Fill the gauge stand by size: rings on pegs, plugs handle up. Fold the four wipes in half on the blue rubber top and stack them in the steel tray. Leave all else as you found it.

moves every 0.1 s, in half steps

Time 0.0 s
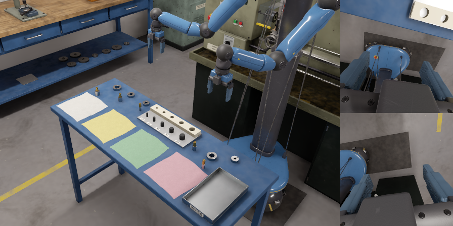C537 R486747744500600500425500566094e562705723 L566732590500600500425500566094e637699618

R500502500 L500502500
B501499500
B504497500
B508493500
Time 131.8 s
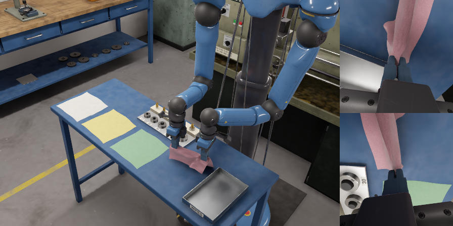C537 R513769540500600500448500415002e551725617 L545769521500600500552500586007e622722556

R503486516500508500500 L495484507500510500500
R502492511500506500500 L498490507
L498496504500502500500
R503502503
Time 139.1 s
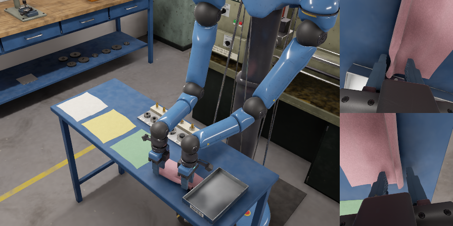C537 R494785517500600500445500417036e538722593 L526785496501600501555499584036e597707539

R500476503 L474436488
R501476502 L475438490494500511500
R501474502 L478440490
R501474502 L478440490
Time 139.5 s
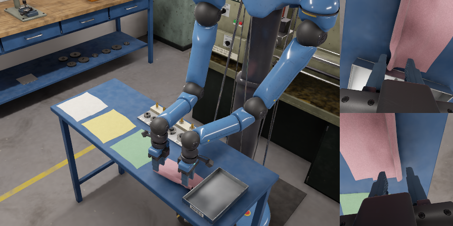C537 R494779517500600500445500417036e537722593 L526779496501600500555499584036e598708540

R500476503 L479444491495500510500
R500480503 L481450493
R501486502 L483456493497500508500
R501494502
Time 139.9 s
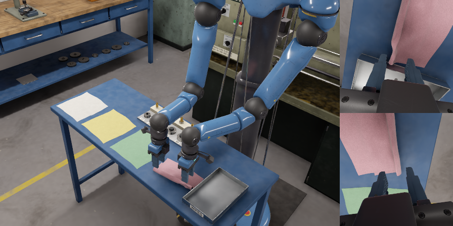C537 R494775517500600500445500417036e537722593 L525774496501600501555499584036e599708540

L483470493
hold
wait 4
L486476496
hold
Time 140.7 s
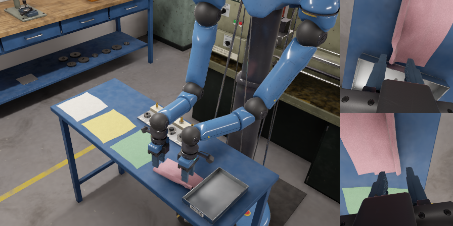C537 R494774517500600500445500417036e537722593 L525774496501600501555499584036e599708540

hold
hold
R503508503500502500504 L485480492494502508504
R504516505500504500500 L485486489494504508500
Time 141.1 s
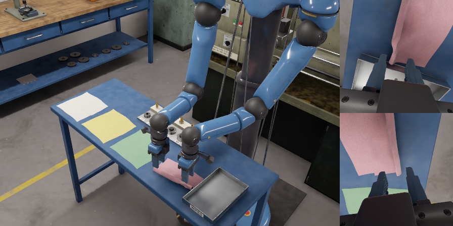C537 R494775517500600500444500417036e537722593 L525775495501600500556500583036e599708540

R502522506500504500500 L487490488495506510500
R502524506500506500500 L485492486494506511500
R504524505500506500500 L484492485494506511500
R504524505500504500500 L481488485494506511500
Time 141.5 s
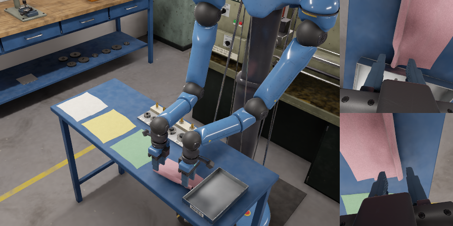C537 R494780517500600500441500420039e537722593 L526780494500600500560500580040e599708540

R502522506 L480484486
R501516504 L477480486494502511500
R503516503 L475476487
R503516503 L473474487493500514500
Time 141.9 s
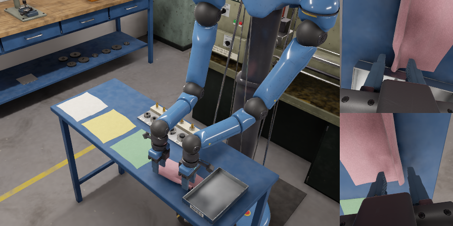C537 R495784518500600501440500420040e538722593 L526783494500600500561500580040e598707539

R501514502 L471472485
R501514504 L470468487
R501514504 L467464486491500514500
R501512504 L466462485
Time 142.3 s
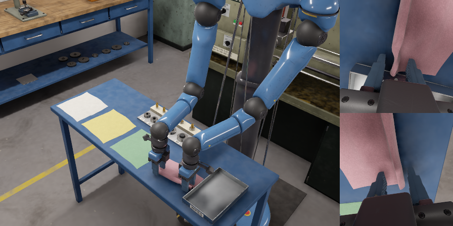C537 R495787518500600501440500420040e538722593 L527787494501600500560500580040e598707538

R501508502 L466458482
L466454482
hold
hold
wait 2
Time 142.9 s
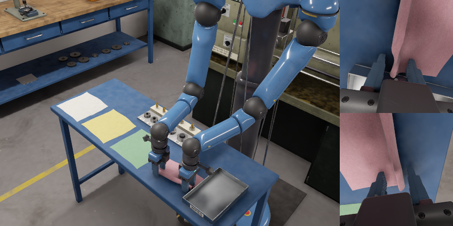C537 R494787517500600500440500420040e537722593 L527787494501600500560499580040e597707538

hold
L463448482
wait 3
R501502504500502500488 L464448483492500518488
hold
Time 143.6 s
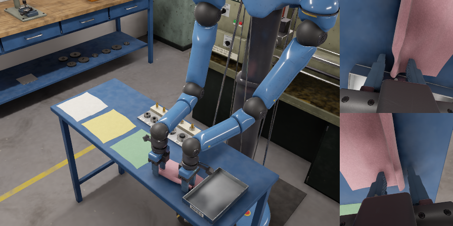C537 R494787518500600501440500420040e537722593 L526787494500600500560500580040e598707538

hold
R503500503
hold
hold
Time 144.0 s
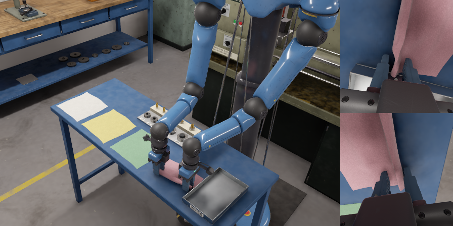C537 R495787518500600501439500420028e537722593 L526787493500600500560500580028e598707538

R503502503500500500488 L467452484491500514488
hold
hold
R500502503497500500484 L464452483492502515492
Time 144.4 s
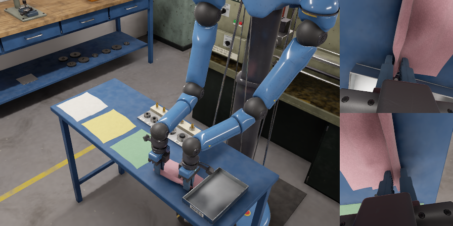C537 R495787518500600501439501420016e537722593 L526787493500600500560500580016e598707538

L464452483492502515492
R501502504500500500500 L467452484492500515500
L467452484
hold
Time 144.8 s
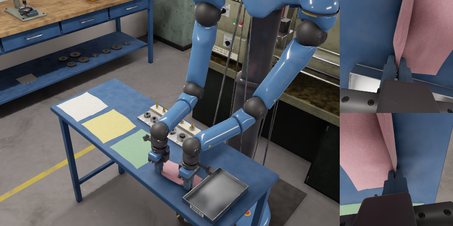C537 R494787518500600500439500420002e537722593 L526787493500600500561500579008e598707538

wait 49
L467452484
L467454484
hold
hold
hold
R501498504 L467448486
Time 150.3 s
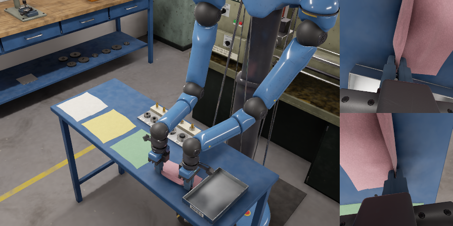C537 R494787518500600500439500420002e538722593 L527787493500600500561500580008e598707538

R501492504 L470444487493500514500
R500482506 L472440490
R499476508 L475436493492500512500
R499474508 L478436496494500511500
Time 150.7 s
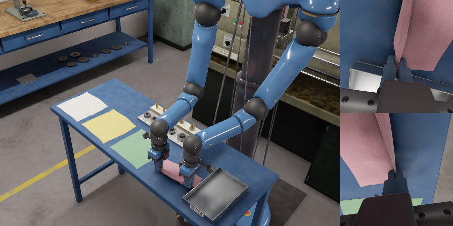C537 R494784518500600500440500420002e538723594 L527784494500600500561500580008e599708540

R501472510 L479438494495500510500
R501472510 L482442497
R502472511500502500500 L483444499494502508500
R503472516500504500500 L484446500495506507500
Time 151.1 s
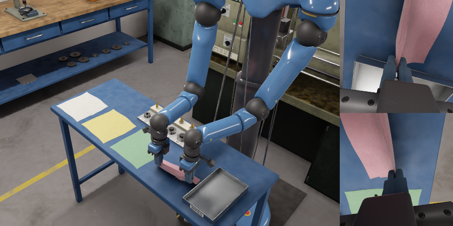C537 R494777520500600500439500421002e538723595 L527777495500600500561500579008e600710541

R504474517500508500500 L486448502497508505500
R506476519500508500500 L487452503497508505500
R506474519500508500500 L490456504497508505500
R506474519500508500500 L491458505497508505500
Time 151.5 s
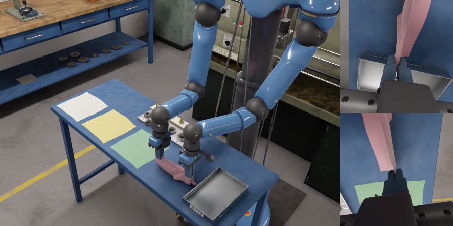C537 R495770523500600500435500424002e540724598 L527770497500600500566500575009e601710541

R506474519500508500500 L490458506497508505500
R506476519500508500500 L490460506498508504500
R504478517502506499500 L492464507498506504500
R503484513503504500500 L494470505498506504500
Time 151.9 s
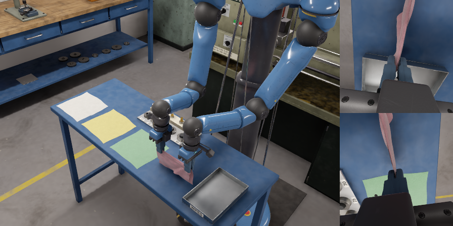C537 R496764527501600500431500428002e540724600 L526764498500600500570500572009e600710542

R502490509501504502500 L495478504
hold
L497490500497500503500
R503502503
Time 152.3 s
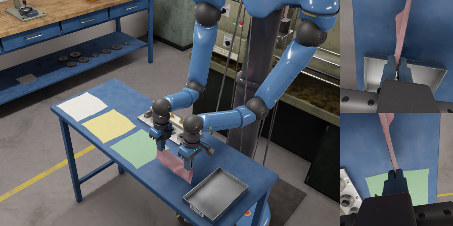C537 R496763528500600500429500429002e540724600 L526762499500600500571500571009e600710542

hold
hold
hold
hold
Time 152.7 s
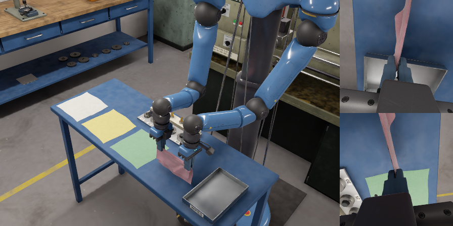C537 R496763528500600500429500429002e541724600 L526762499500600500571500571009e600710542

hold
hold
hold
hold
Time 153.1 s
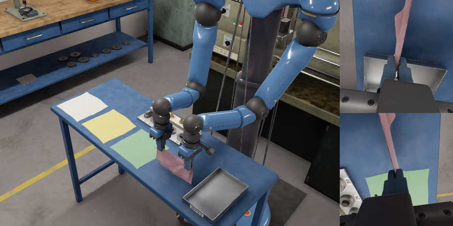C537 R496763528500600500429500429002e541724600 L526762499500600500571500571009e600710542

hold
hold
hold
R502504506 L498496504
R506508510 L504500507
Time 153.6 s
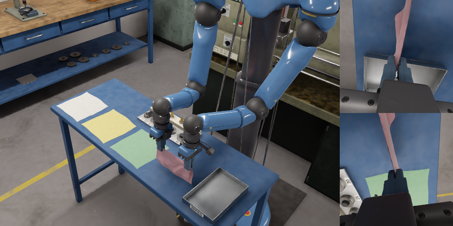C537 R496763528500600500429500429002e541724600 L526763499500600500571500571009e601710542

R512512514 L509504513498500501500
R514514517 L513508515
R516516518 L514512517
R516518518 L516514518500500500500
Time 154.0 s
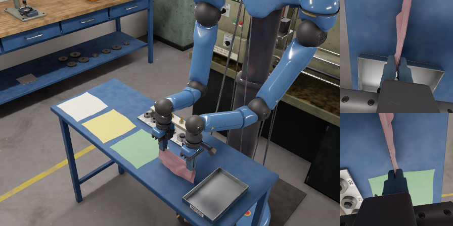C537 R499765531500600500429500429002e543725603 L529765501499600500571501571009e604712544

R516520518 L516516518
R516518518 L514516517
R516518518 L514518517
R514520517 L516518518
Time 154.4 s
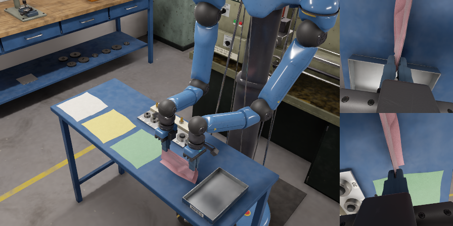C537 R502769534500600500429500429002e546725608 L532769505500600500571500571009e607715547

R514520517 L516518518
R514520517 L516520518
R516520515 L514518517
R517520517 L516518515
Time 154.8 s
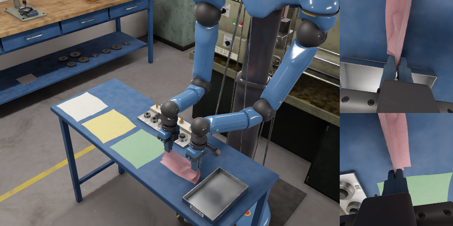C537 R505773537500600500429500429002e548725612 L535773508500600500571500571009e611717549

R514520517 L516518515
R514520517 L514518517
R516520518 L516518518
R516520518 L514518517
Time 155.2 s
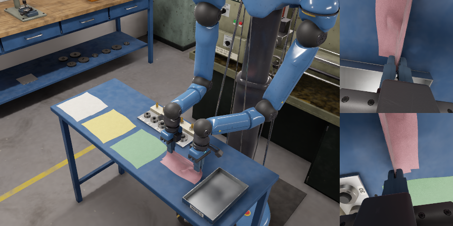C537 R508777540500600500429500429002e550725616 L538777511500600500571500571009e614719551

R516520518 L514520517
R514518517 L516518518
R514520517 L516518518
R514520517 L514518517
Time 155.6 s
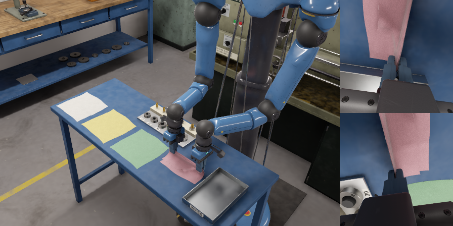C537 R511781543500600500429500429002e552725620 L541781514500600500571500571009e618720553

R514520517 L514518517
R516520518 L514518517
R514520517 L514518517
R514518517 L514516517
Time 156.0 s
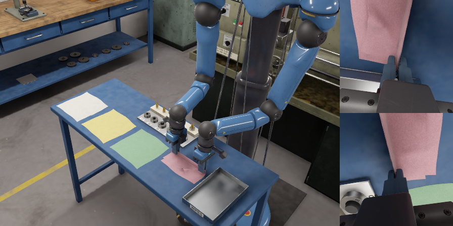C537 R514785546500600500429500429002e554725624 L544784517500600500571500571009e621721555

R512514514 L512514514
R508510509 L509510511
R505508506 L505506506
hold
